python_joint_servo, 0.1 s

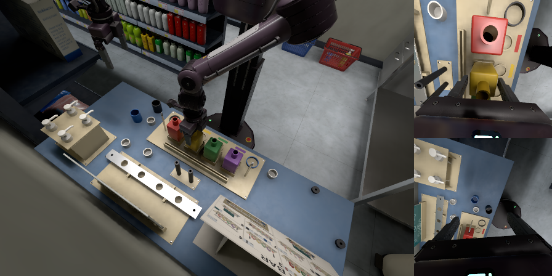R joints 129 54 -137 107 -70 17 -154, 465 -311 300, 0 0 -100, -93 -36 0, 110. L joints 91 4 -131 77 -50 10 -104, 490 36 93, 0 1 -100, -100 0 0, 68. Torso joints 892. Base. Camera 825 272 719, -48 -25 -84, -53 85 4
right.servo_j([2.259, 0.943, -2.394, 1.871, -1.225, 0.293, -2.689])
right.gripper.move(0.110)
left.servo_j([1.595, 0.076, -2.284, 1.345, -0.880, 0.169, -1.818])
left.gripper.move(0.068)
torso.move(0.892)
base.move(0.000, 0.000, 0.000)

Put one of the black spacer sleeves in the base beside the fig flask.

right.servo_j([2.259, 0.943, -2.394, 1.872, -1.225, 0.292, -2.688])
left.servo_j([1.612, 0.084, -2.277, 1.365, -0.888, 0.171, -1.813])
